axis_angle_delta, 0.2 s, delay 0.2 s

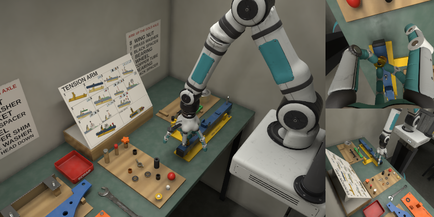R 438 42 97, 0 1 -100, 41 -91 0, 21, tips 0 -20 132, 89 -29 145, 11 15 132, -10 15 133, -90 -29 145. Base. Camera -17 802 953, 49 -62 -61, -78 -63 2

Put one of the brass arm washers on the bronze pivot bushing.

position: 0.4 -1.5 -1.0; rotation: -0.95 -0.31 0.00 0.4; gripper: 0.7; thumb: 0.0 0.3 -0.2; index: 0.0 0.0 0.0; middle: -0.4 -0.3 -0.3; ring: 0.3 -0.4 -0.3; little: 0.0 0.0 0.0
base: 0.0 0.0 0.0
